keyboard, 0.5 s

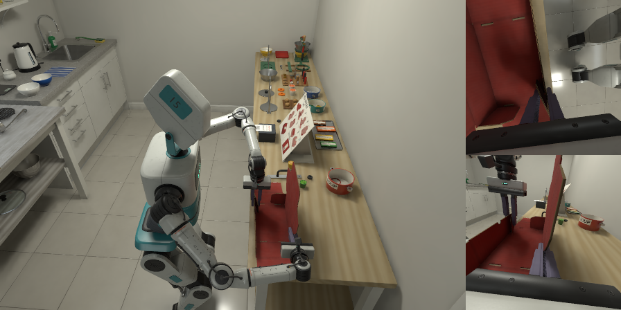R 260 1100 881, 3 31 95, 100 2 -4, 3. L 111 1120 1070, 0 100 0, -100 0 5, 19. Base. Camera 1166, 0 61 80, 100 0 0

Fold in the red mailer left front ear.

R> x3 L> r5 z31
